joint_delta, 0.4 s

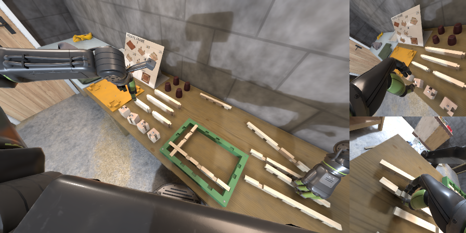R joints 85 85 -116 90 -74 86 28, 253 -505 30, 8 -4 -100, -88 47 -9, 13, tips 16 33 125, 22 61 126, 4 61 126, -10 40 67, -21 39 59. L joints 118 59 -111 128 66 -88 98, 440 262 255, 0 0 -100, -87 -50 0, 28, tips 15 -25 125, 23 -68 126, 7 -68 126, -10 -40 66, -22 -39 60. Torso joints 442. Base. Camera 95 13 603, 59 11 -80, 19 -98 0

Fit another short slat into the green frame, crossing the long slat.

R536537544537490577524487t500515495i499492497m500494497r499500500l499500500 L500500500500500500500501t500500500i500500500m500500500r500500500l500500500 B500500500
